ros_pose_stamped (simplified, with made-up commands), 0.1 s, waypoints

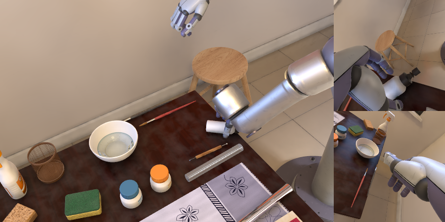R 609 32 264, -1 0 -100, 90 43 -1, 0, tips 67 107 87, 25 76 120, 5 78 127, -14 73 122. L 500 203 32, 11 0 -99, 7 100 1, 59, tips 16 -14 137, 26 -89 138, 5 -89 138, -15 -90 134. Camera 531 990 901, 14 -69 -71, -99 -12 -7
right_pose: {position: {x: 0.6095, y: 0.0322, z: 0.2636}, orientation: {x: -0.535, y: -0.845, z: 0.004, w: 0.001}}
right_gripper: {position: 0.0000}
right_thumb: {thumb_x: 0.0670, thumb_y: 0.1069, thumb_z: 0.0869}
right_index: {index_x: 0.0252, index_y: 0.0758, index_z: 0.1201}
right_middle: {middle_x: 0.0055, middle_y: 0.0782, middle_z: 0.1274}
right_ring: {ring_x: -0.0141, ring_y: 0.0735, ring_z: 0.1216}
left_pose: {position: {x: 0.5005, y: 0.2029, z: 0.0321}, orientation: {x: 0.037, y: 0.998, z: 0.002, w: 0.055}}
left_gripper: {position: 0.0588}
left_thumb: {thumb_x: 0.0160, thumb_y: -0.0138, thumb_z: 0.1368}
left_index: {index_x: 0.0259, index_y: -0.0887, index_z: 0.1383}
left_middle: {middle_x: 0.0055, middle_y: -0.0894, middle_z: 0.1381}
left_ring: {ring_x: -0.0152, ring_y: -0.0896, ring_z: 0.1338}

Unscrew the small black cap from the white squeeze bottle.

right_pose: {position: {x: 0.6095, y: 0.0323, z: 0.2636}, orientation: {x: -0.536, y: -0.844, z: -0.001, w: 0.004}}
right_thumb: {thumb_x: 0.0620, thumb_y: 0.1089, thumb_z: 0.0859}
right_index: {index_x: 0.0242, index_y: 0.0678, index_z: 0.1161}
right_middle: {middle_x: 0.0055, middle_y: 0.0692, middle_z: 0.1224}
right_ring: {ring_x: -0.0131, ring_y: 0.0665, ring_z: 0.1176}
left_pose: {position: {x: 0.5010, y: 0.2032, z: 0.0220}, orientation: {x: 0.037, y: 0.998, z: 0.002, w: 0.056}}
left_gripper: {position: 0.0589}
left_thumb: {thumb_x: 0.0161, thumb_y: -0.0139, thumb_z: 0.1368}
left_index: {index_x: 0.0261, index_y: -0.0885, index_z: 0.1383}
left_middle: {middle_x: 0.0055, middle_y: -0.0892, middle_z: 0.1380}
left_ring: {ring_x: -0.0154, ring_y: -0.0893, ring_z: 0.1338}
